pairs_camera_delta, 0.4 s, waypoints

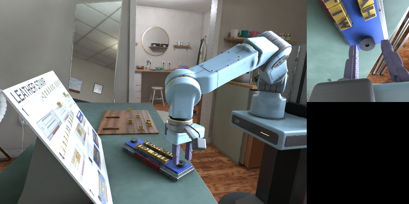R 65 156 525, -4 97 22, 83 -9 54, 35. Base. Camera 312, 4 -98 -21

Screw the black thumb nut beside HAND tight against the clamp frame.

position x=+14 y=+3 z=-7 rotation rx=+1.9 ry=-53.8 rz=-12.1 | base forward=+0 left=+0 turn_left=+0.0
